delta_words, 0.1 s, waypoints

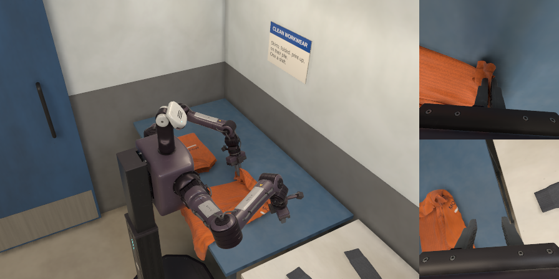R 296 1205 1099, 19 94 30, 25 24 -94, 44. L 153 1386 1589, 21 94 -27, 79 0 62, 4. Base. Camera 2237, -1 58 81, 100 1 0

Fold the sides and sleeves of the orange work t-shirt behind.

R left 12 down 17 away 16 tipaway 2 tipleft 1 L left 1 tipaway 0 close 4 B500500500
